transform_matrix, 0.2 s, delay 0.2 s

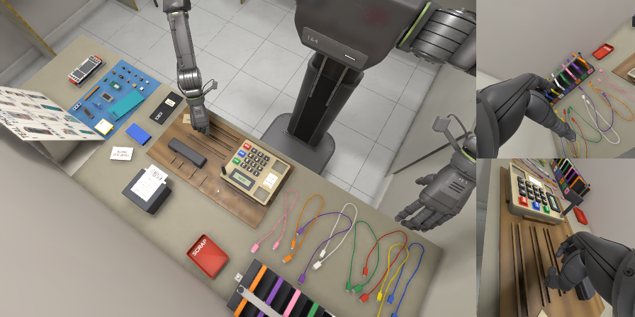R 425 -274 883, 0 0 -100, 68 73 0, 12, tips 15 22 90, 14 57 92, 5 36 63, -8 34 55, -18 33 50. L 423 331 1208, 0 0 -100, -100 0 0, 81, tips 13 10 103, 18 -89 104, 3 -90 105, -11 -90 102, -24 -88 86. Base. Camera 711 111 1738, -28 -23 -93, -58 81 -3
right matrix: -0.734 0.679 0.002 0.425 0.679 0.734 0.002 -0.274 0.000 0.003 -1.000 0.883; gripper: 0.012; thumb: 0.015 0.022 0.090; index: 0.014 0.057 0.092; middle: 0.005 0.036 0.063; ring: -0.008 0.034 0.055; little: -0.018 0.033 0.050
left matrix: 0.000 -1.000 -0.002 0.423 -1.000 0.000 -0.001 0.331 0.001 0.002 -1.000 1.208; gripper: 0.081; thumb: 0.013 0.010 0.103; index: 0.018 -0.089 0.104; middle: 0.003 -0.090 0.105; ring: -0.011 -0.090 0.102; little: -0.024 -0.088 0.086
base: 0.000 0.000 0.000

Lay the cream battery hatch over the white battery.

right matrix: -0.542 0.841 0.005 0.416 0.841 0.542 -0.003 -0.374 -0.005 0.003 -1.000 0.874; little: -0.018 0.033 0.051
